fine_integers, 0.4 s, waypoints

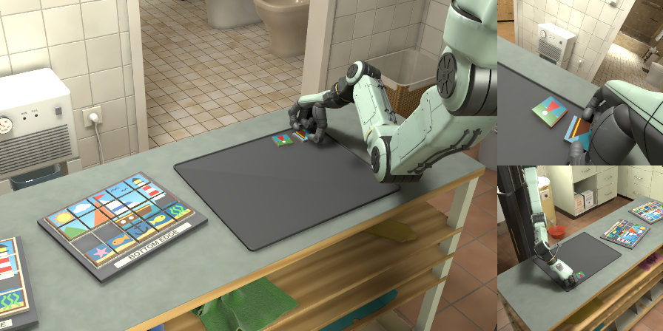R 566 -465 8, 9 22 -97, 92 -39 -1, 26, tips 22 25 129, 22 88 130, 8 53 89, -14 49 79. Base. Camera -22 860 891, 41 -71 -57, -85 -52 4
56572,-46485,821,-24927,-16467,-3000,2622,2199,2479,12851,2210,8750,13015,827,5272,8904,-1374,4854,7927,0,0,0

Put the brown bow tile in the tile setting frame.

56552,-46446,1460,-24926,-16466,-3002,1007,2193,3238,12700,2314,7940,12780,827,5272,8504,-1375,4854,7527,1,1,-1
